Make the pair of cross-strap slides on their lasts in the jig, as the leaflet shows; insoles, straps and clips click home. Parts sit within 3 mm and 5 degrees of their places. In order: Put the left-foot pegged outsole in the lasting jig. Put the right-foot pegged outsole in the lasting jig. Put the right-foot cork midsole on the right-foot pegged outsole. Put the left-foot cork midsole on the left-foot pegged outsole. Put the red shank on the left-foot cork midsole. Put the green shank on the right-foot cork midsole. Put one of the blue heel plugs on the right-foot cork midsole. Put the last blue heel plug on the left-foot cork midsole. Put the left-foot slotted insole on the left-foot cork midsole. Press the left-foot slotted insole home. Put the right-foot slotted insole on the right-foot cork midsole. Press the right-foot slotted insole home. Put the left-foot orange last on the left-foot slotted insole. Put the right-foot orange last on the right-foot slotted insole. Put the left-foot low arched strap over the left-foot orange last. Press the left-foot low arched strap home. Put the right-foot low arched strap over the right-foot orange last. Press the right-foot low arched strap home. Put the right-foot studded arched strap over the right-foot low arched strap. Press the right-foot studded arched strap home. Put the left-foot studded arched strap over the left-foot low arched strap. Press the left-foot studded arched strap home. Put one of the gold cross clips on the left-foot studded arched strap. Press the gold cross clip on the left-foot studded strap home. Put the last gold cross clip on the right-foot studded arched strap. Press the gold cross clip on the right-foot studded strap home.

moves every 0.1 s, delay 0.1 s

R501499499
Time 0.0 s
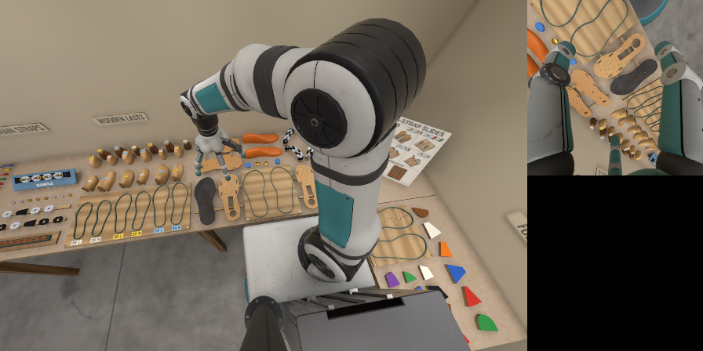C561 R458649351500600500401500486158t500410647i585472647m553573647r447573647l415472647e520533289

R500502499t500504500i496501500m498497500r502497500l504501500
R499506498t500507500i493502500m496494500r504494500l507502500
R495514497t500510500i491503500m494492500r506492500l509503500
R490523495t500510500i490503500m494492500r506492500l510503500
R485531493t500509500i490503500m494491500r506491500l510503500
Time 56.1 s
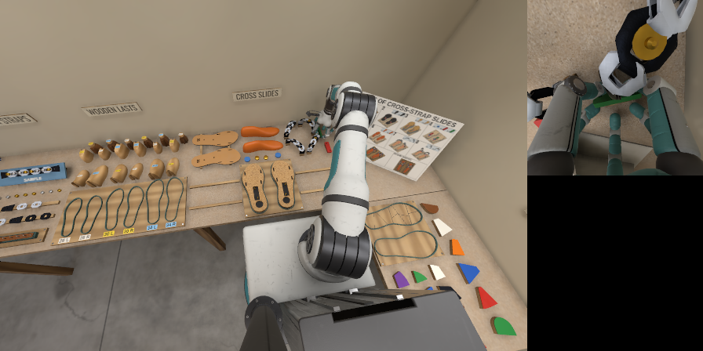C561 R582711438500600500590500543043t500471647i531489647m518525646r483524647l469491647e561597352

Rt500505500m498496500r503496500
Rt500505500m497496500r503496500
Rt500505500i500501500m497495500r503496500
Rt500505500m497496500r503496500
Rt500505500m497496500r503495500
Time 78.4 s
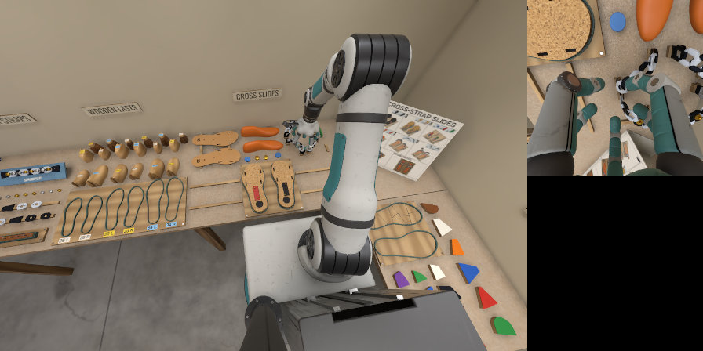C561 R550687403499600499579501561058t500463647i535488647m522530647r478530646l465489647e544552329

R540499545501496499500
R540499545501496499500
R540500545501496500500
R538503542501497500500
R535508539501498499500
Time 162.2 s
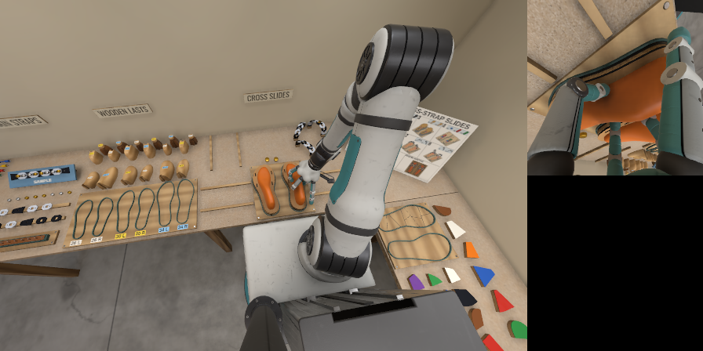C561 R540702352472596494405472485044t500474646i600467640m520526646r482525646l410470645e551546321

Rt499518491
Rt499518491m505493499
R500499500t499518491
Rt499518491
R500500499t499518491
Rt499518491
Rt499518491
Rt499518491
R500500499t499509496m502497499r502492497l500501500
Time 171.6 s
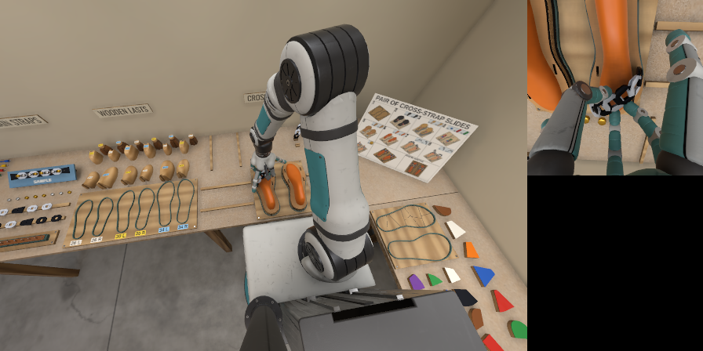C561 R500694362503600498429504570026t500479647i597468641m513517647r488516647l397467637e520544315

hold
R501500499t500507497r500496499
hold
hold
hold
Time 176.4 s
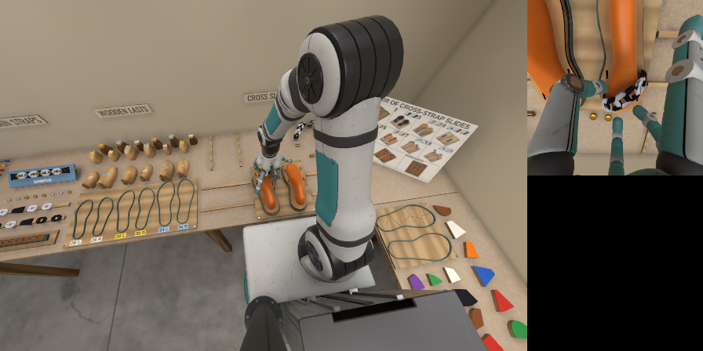C561 R506688360500600501429500570058t500467646i609465633m519532648r479535649l393466635e525539308

R520499535500498500500m500496499r502493498
R525500544501497499500
R529500549501496499500
R531499552502496499500
R531499553502495499500
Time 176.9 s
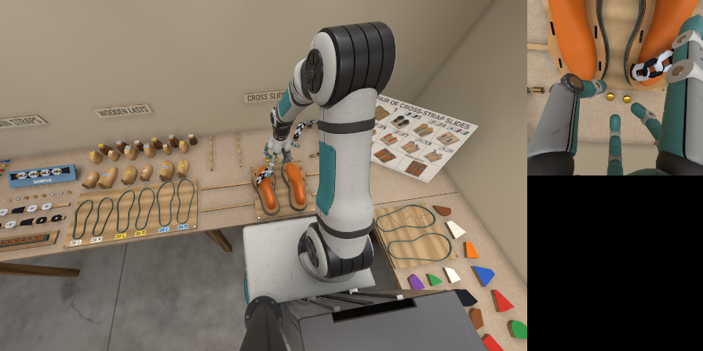C561 R518688382500600501425500566050t500467646i609465633m520527647r481527647l393466635e530544318

R531500552502495499500
R531501552502494499500
R531503552502494499500
R530506552502495499500
R530508552502496499500
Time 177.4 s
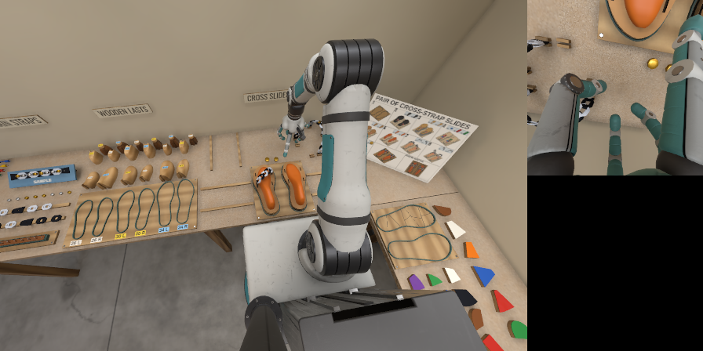C561 R535689411501600504418499558050t500467646i609465633m520527647r481527647l393466635e537555332

R529509551502497499500
R526509545502497499500
R521507536502498499500
R514504524
R509502514501499499500
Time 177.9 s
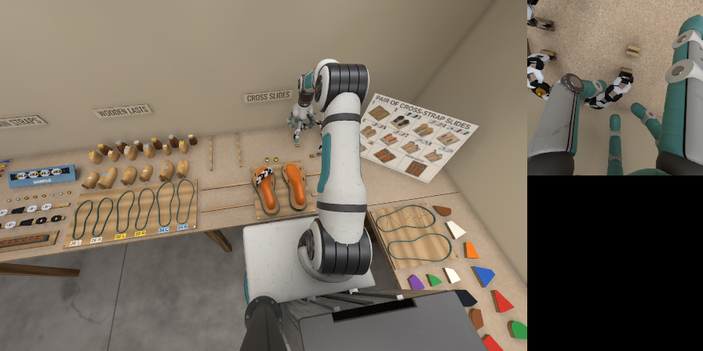C561 R549694435503600505415499553050t500467646i609465633m520527647r481527647l393466635e543574345

R504500506
R501499501501500500500
hold
R500499499
hold
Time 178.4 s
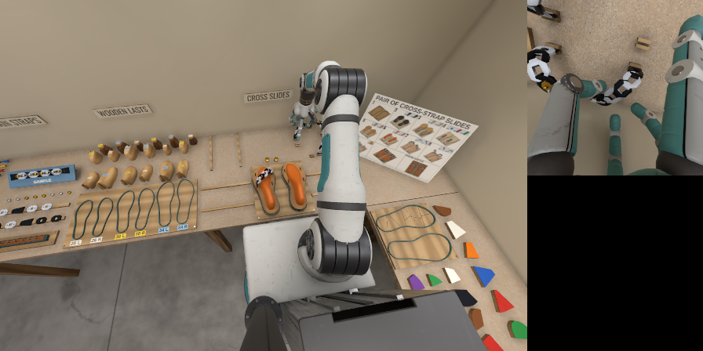C561 R550694438503600506415499553050t500467646i609465633m520527647r481527647l393466635e544577347

hold
hold
R499499499
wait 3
R501502499t500503500m498497500r502497500l494498494
R501505499t500504500m497496500r503496500
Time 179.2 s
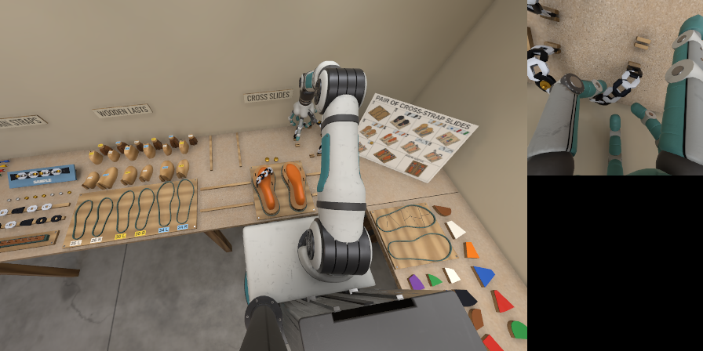C561 R550694438503600506415499553050t500467646i609465633m520527647r481527647l393466635e544577347

R501508499t500504500m497496500r503496500
R500510499t500504500m497496500r503496500
R500509499t500504500m497496500r503496500
R500507499t500504500m497496500r503496500
Rt500504500m497496500r503496500
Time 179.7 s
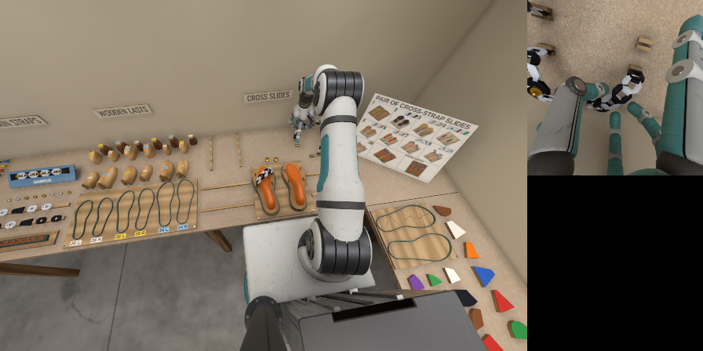C561 R550699438503600506415499553038t500473646i609465633m516522647r484521647l392465633e544580349

Rt500504500m497496500r503496500
R501499499t500504500m497496500r503496500
Rt500505500m497495500r503495500
Rt500499500m497495500r500499500
Rt500502499m499498499r501497499
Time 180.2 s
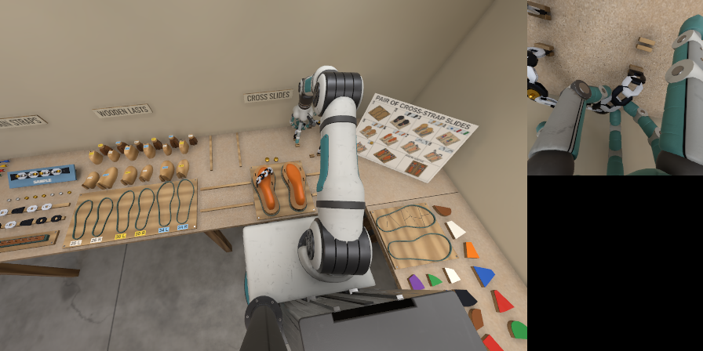C561 R550700438503600506415499553027t500478647i609465633m512517647r488518648l392465633e544581349

R500499499t500505497i502499498m498497497r503495497l497499497
R501494499t500507497i499500500l500499500
R500486498500499500500i498501502l502500501
R499474492500496500500i498501502l502501502
R498465483500492500500i499500501l502501502
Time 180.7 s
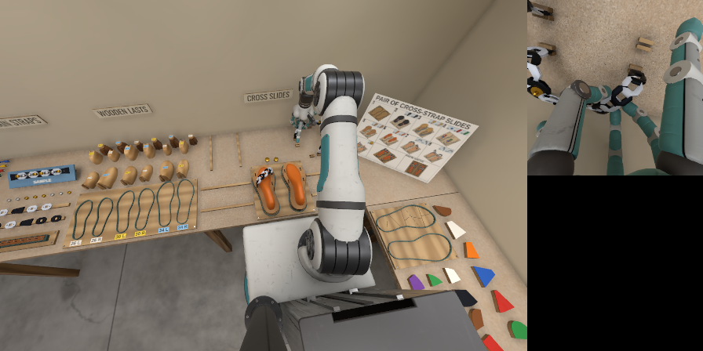C561 R550697438503600506415499552025t500478647i606466635m511516646r489517647l393465634e544579348

R496464471499485500500l504502503
R494471459499478500500i499500501m499497499l502501501
R492482449499470500500
R492492442498464500500r502495498l503501502
R491497439498461500500l506501504
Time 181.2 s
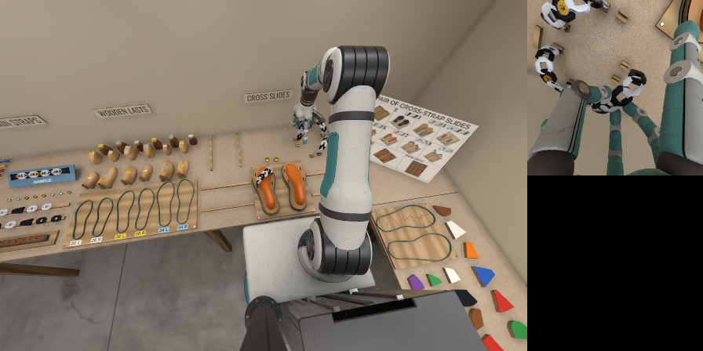C561 R547682420501600507402500520025t500478647i605466636m511516646r489517647l397467637e543558335

R491499439499459501500
R491500439499458501500
R491500439500459501500
R491502441500463501500
R492506444500468501500
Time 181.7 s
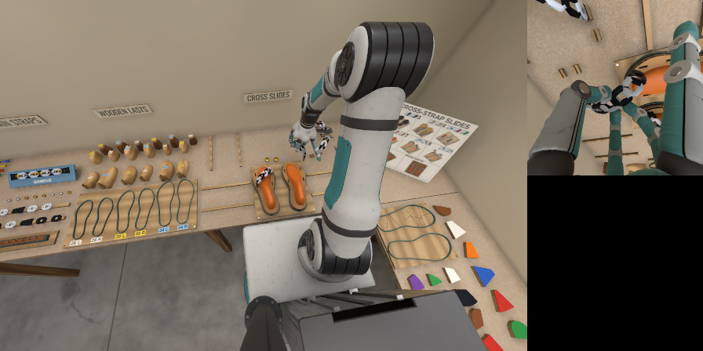C561 R541682387496600505416500446025t500478647i604466637m511516646r488517647l402468641e542542317

R494513455500475500500
R496518467500481500500
R497517480500489501500
R499512490500495501500
hold
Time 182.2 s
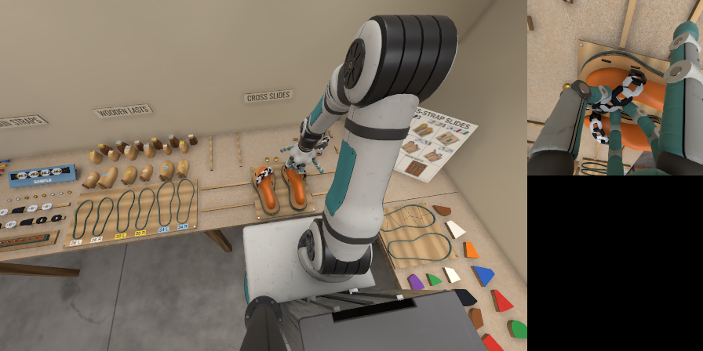C561 R537689366494600504446500416025t500478647i604466637m511516646r488517647l402468641e541539311

hold
hold
hold
Rm500496499r501495498l500501500
hold
R501501499501499500500
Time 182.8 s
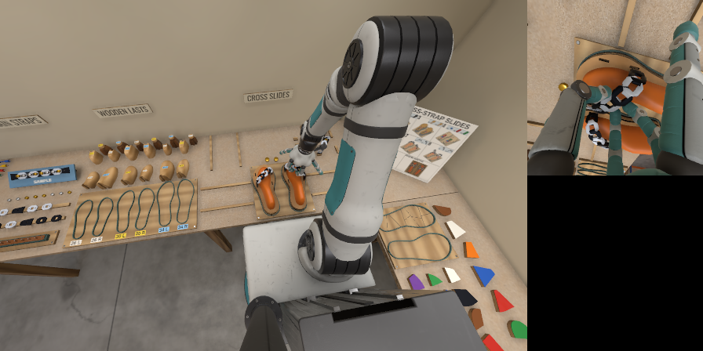C561 R537690365493600503447499415025t500478647i604466637m511516646r488517647l402468641e541539312

R501502499502499500500
R501503499502499501500
R501505499
R501505499
hold
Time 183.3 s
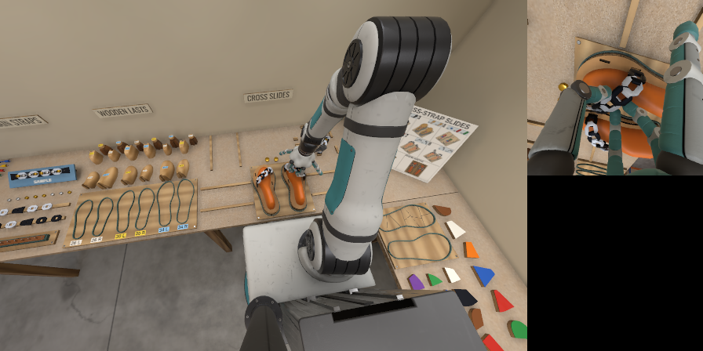C561 R537692365493600505448501414025t500478647i604466637m512515647r488516647l402469641e541540314

hold
hold
hold
R500501499
R500502498
R501502499
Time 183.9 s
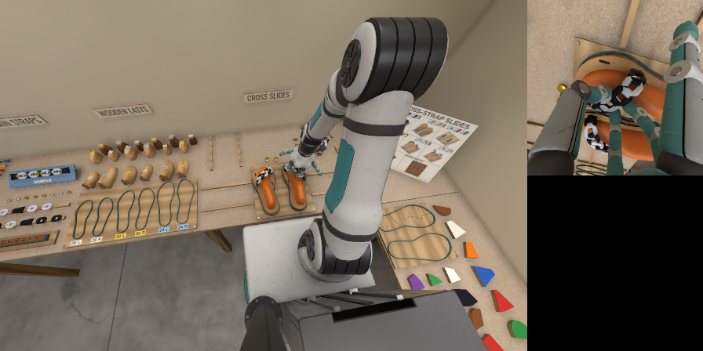C561 R537693365493600505448501414025t500478647i604466637m512515647r488516647l402469641e541541314

R501502499
hold
hold
hold
hold
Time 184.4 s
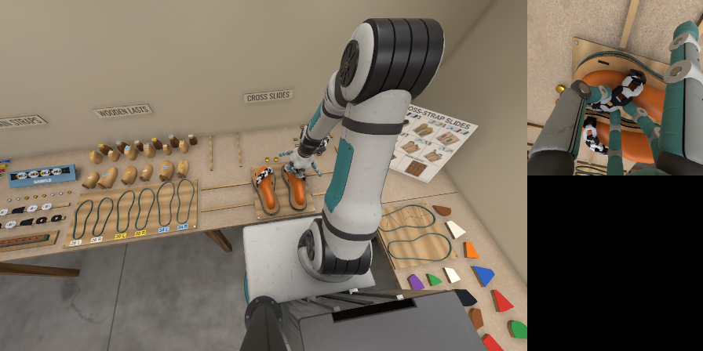C561 R537694365493600505448501414025t500478647i604466637m512515647r488516647l402469641e541541315

R501500499
hold
hold
R501499499
hold
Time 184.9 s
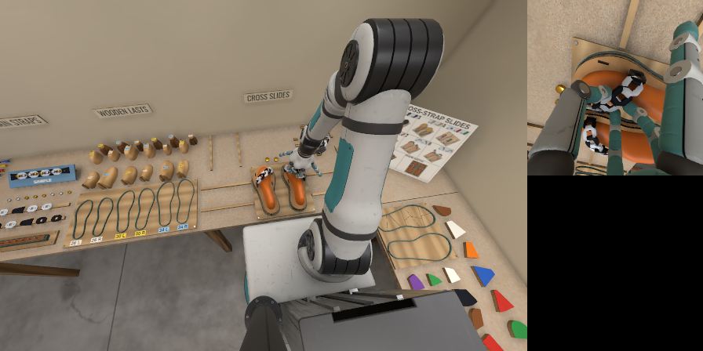C561 R537694365493600505448501414025t500478647i604466637m512515647r488516647l402469641e541541315

hold
R501500499499500500500t500503499m500498499r500497499
Rt500501500m500499500r500499500
Rt500499500m500501500r500501500
Rm501501500r499501500
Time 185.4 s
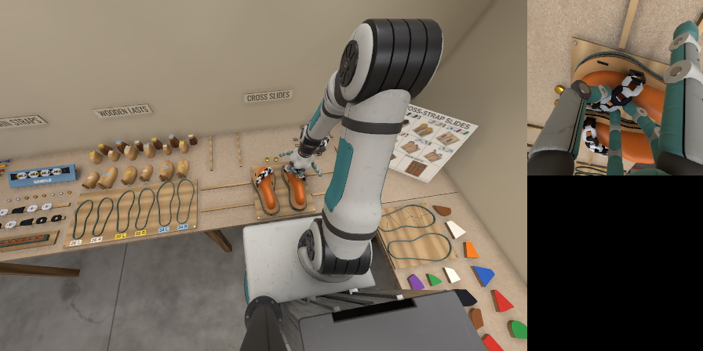C561 R538695365493600505448500414026t500477647i604466637m512516647r488517647l402469641e541541316

Rt500499500m501501500
Rt500499500m502501500r499501500
R501494499t500496500m503503500r498503500
R501488500r498503500
R502487503499500499500t500498500i503499497m502504500r497503500l494498496
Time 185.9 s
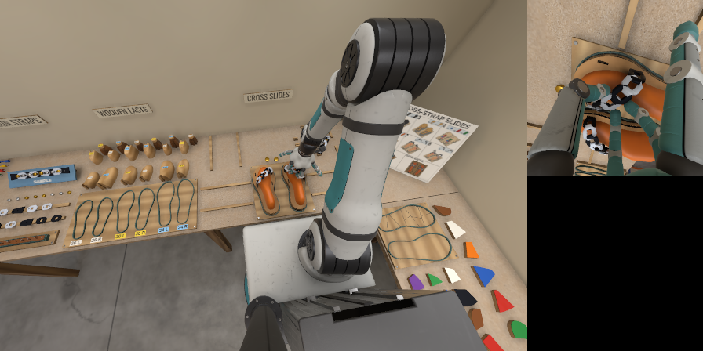C561 R538693365493600504448500414032t500474647i604466637m514518647r487519647l402469641e541541315

R503489507498500497500t500501500i506498495l490496493
R504495512497500496500i507498494l488496491
R505501514497500495500i506498495l491497493
R504507510498500496500r500500499l494498495
R502509503
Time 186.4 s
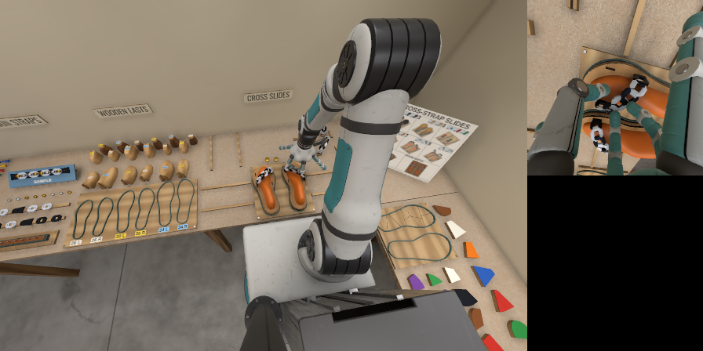C561 R539691371499600500448500414036t500474647i611464631m515521647r484521647l390464632e540541315

R501509499i501500499l498499498
R501510499
R501511499
R501511499r501502502
R501510500m500503503
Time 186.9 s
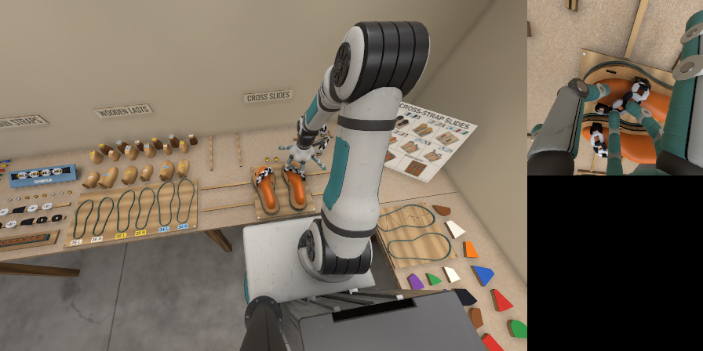C561 R539693372499600499448499414034t500474647i612464630m515519645r484519645l387463629e540543319

Rm500504503r501503503
Rr501504503
Rm500505504
Rt500498500m501507504r499506504
R502505499t500495500m503510504r497510504
R502498499m503512504r496511504
R501489498m504511503r496511503
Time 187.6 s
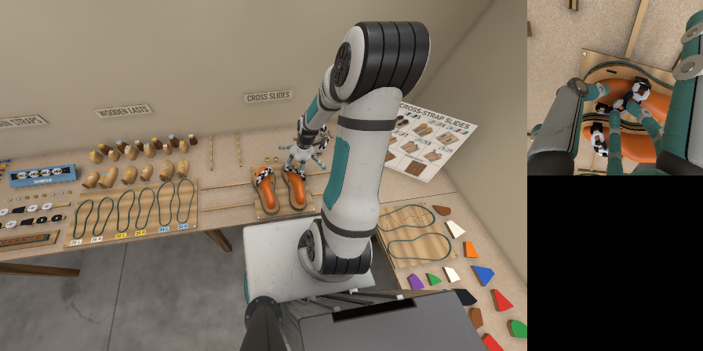C561 R540692372499600499448499414037t500472647i613464629m516520646r485521646l387463629e540543319

R501480498501501499500m504509502r497506501
R502482501501505500500m501499499r500498498
R504490506501511500500m499496498r501495498
R508497514500522500500m499495498
R512499521500533501500
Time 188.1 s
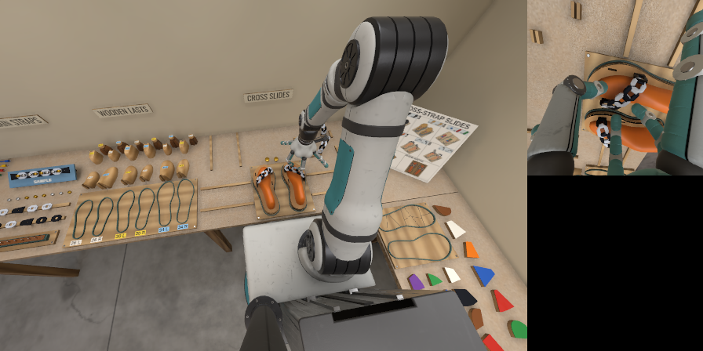C561 R540686373500600500441500419049t500469647i613464629m519529648r481528647l387463629e541540314

R517500530501544501500
R521499537501551501500m500499500
R523499541500554501500
R523499543500555502500
R523499544500555502500
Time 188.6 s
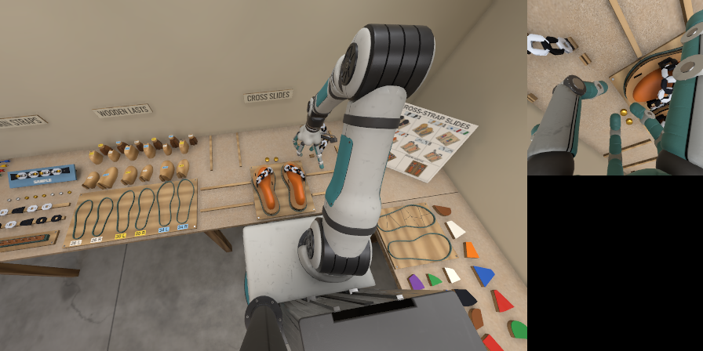C561 R550686390499600501401499490046t500469647i613464629m519526647r482526647l387463629e545546322

R524499544500555501500
R524500544500555501500
R524500543500555502500
R523499543500555502500
R523499543500555502500
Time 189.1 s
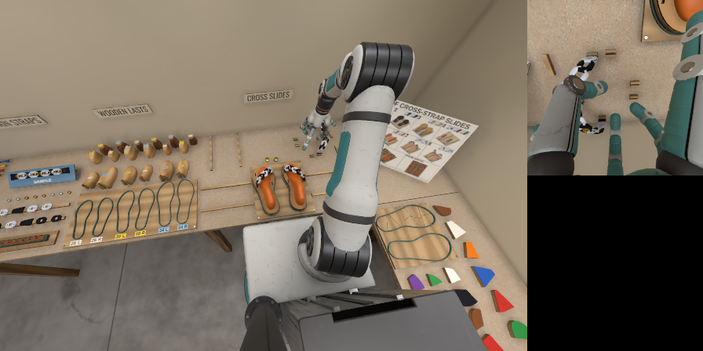C561 R563686414497600502442496581046t500469647i613464629m519526647r482526647l387463629e552559335

R522499542499555503500
R521500539499554503500
R518503533499548502500
R514506526500540502500
R509508517500528501500
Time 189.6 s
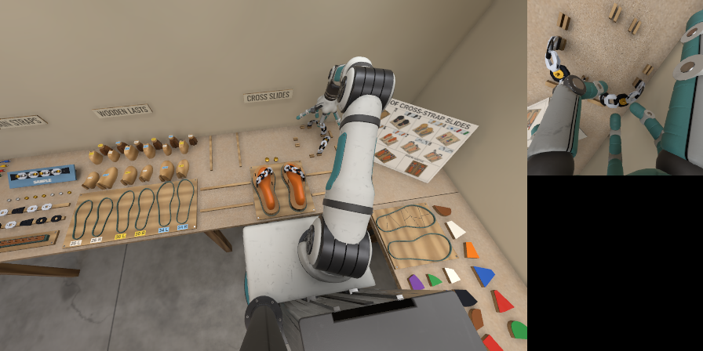C561 R574687436495600503537499593046t500469647i613464629m519526647r482526647l387463629e557577345

R506508509500517501500
R502505503501508500500
R501501500
hold
hold
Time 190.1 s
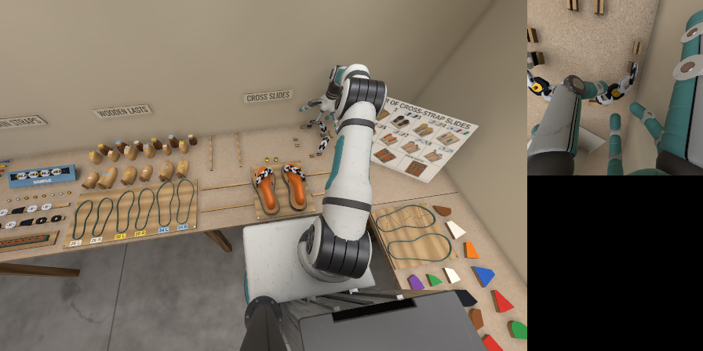C561 R577690442495600505563500577046t500469647i613464629m519526647r482526647l387463629e559585348

hold
hold
R499499499
hold
R499499498
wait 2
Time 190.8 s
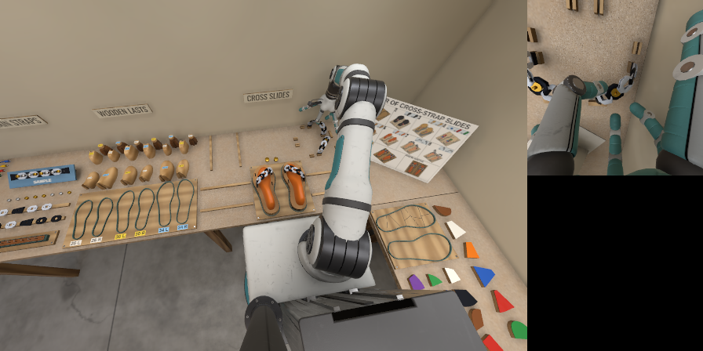C561 R577690442495600505563499578046t500469647i613464629m519526647r482526647l387463629e559584348

R500499499
R500500499t500505500m498497500r502496500
R500503499t500506500m497496500r503495500
R500507499t500506500m497496500
R500511499t500506500m497495500r504495500
R500512499t500506500m497495500r504495500
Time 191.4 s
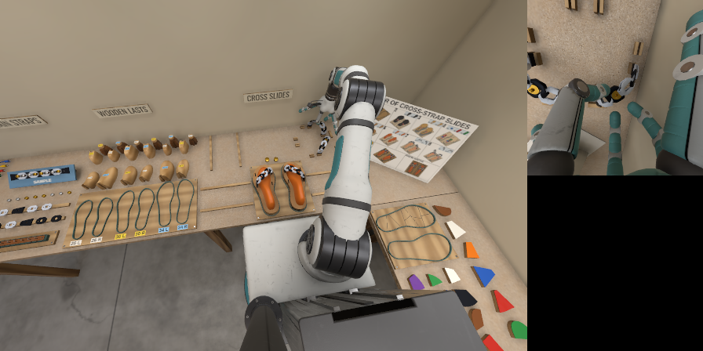C561 R577693442495600505563499578036t500475647i613464629m516522647r485521647l387463629e559585349

R500510499t500506500m497495500r504495500
R500506499t500506500m496495500r504495500
Rt500502499m499499499r501498499
Rt500506497i498500502m498497498r502496498l501501501
Rt500506496i495502505r502496497l504502504
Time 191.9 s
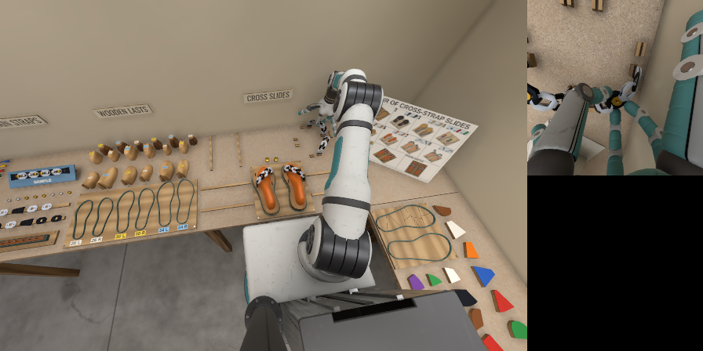C561 R577696442495600505563499578026t500480648i613464629m513518647r488517648l387463629e559588350

Ri494502505l506502505
Ri495502505l506502505
Ri496501503l505501504
R500497498i495501504l506502504
R500491498
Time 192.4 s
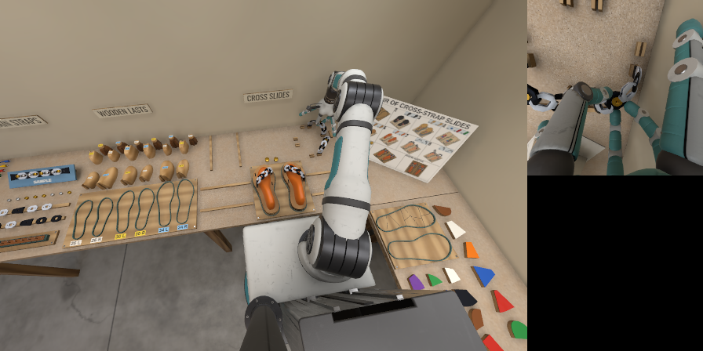C561 R577696442495600505563499578026t500480647i606466635m513518646r488517647l394466635e559588350

R498480494500498500500
R494467487500494500500i500500499l504501503
R488458476500489500500
R483453465499483499500i501500499m499497499l503501502
R478456456499477499500i496502503r501495498
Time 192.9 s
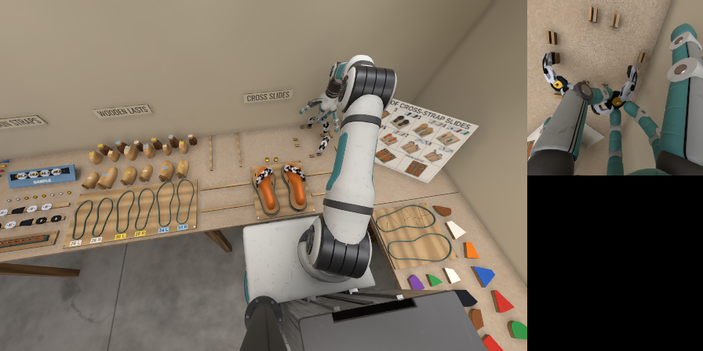C561 R573681434495600505553499585025t500481647i602466637m513517646r488517647l401468640e557575344

R474465449499471499500
R472478445499466500500
R472489444499463500500
R472496445499462500500
R472499445499462500500
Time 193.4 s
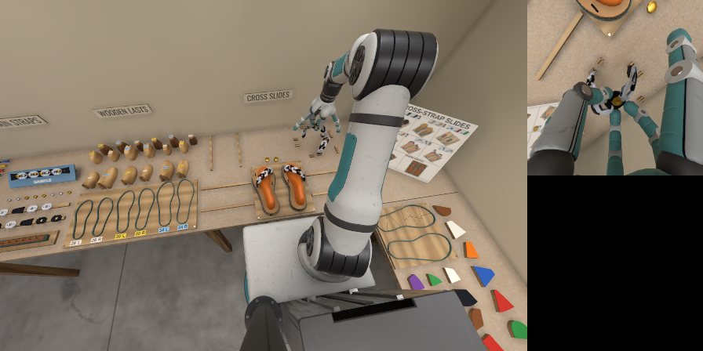C561 R559668407495600501495498600025t500481647i599468640m512517646r488517647l402468641e550549325

R472500445499463500500
R472499444500464501500
R474502447499469501500
R477507452499474501500
R481515462499480501500
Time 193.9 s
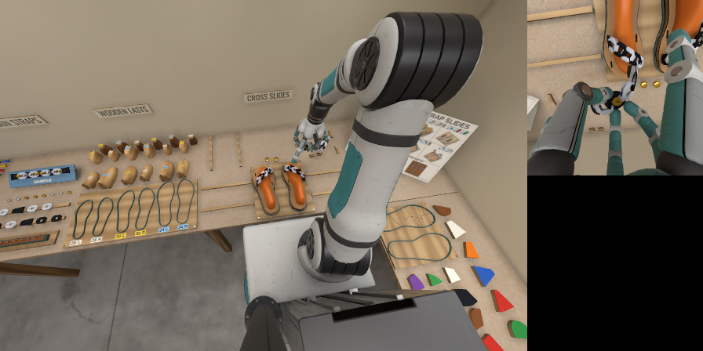C561 R543669378495600498436498577025t500481647i598468641m512517646r488517647l402468641e543536307

R487524473499487501500
R493530484500492501500
R497531493m500497499
R500525498
R501517499
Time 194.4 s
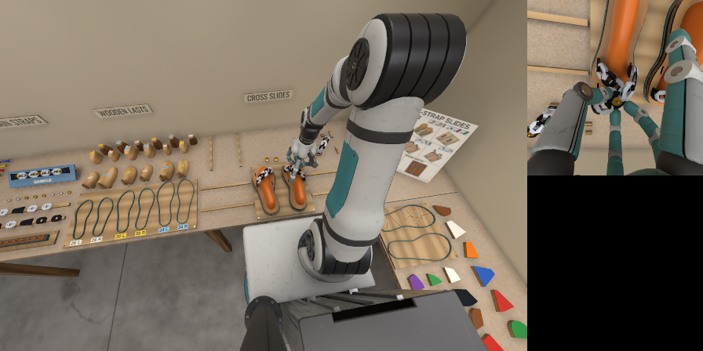C561 R538683367494600497423498563025t500481647i598468641m513517646r488517647l402468641e541537309

R501508499500500500500
R501502499
hold
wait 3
R502499500m500498499r500494498
hold
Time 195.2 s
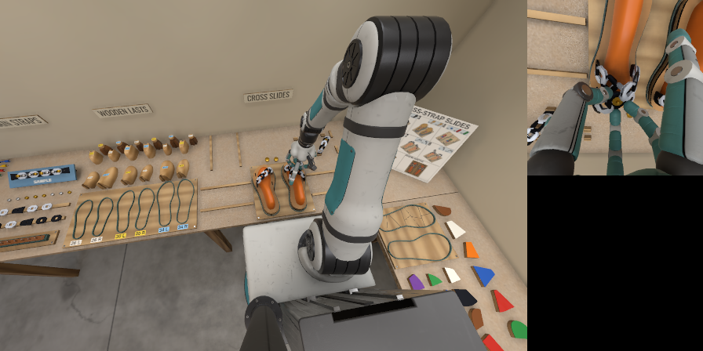C561 R538687368494600496423498563025t500481647i598468641m513517646r488517647l402468641e541540313

hold
hold
R502500499502499503500
R502501499503499506500
R502502498502499505500
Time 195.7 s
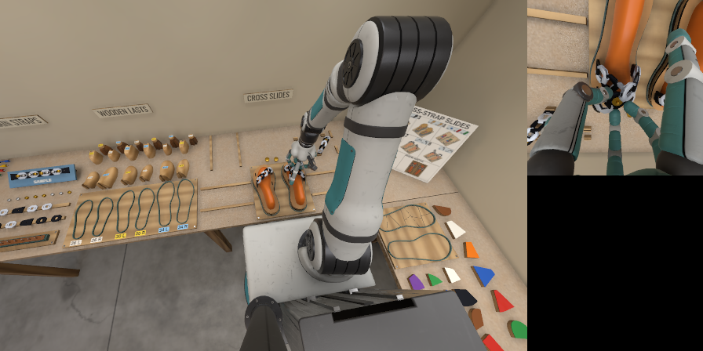C561 R538687368493600497422496563025t500481647i598468641m512517646r487517647l402468641e542540313

R501503499
R500503499
R500503499
Rm502497500r502495498
hold
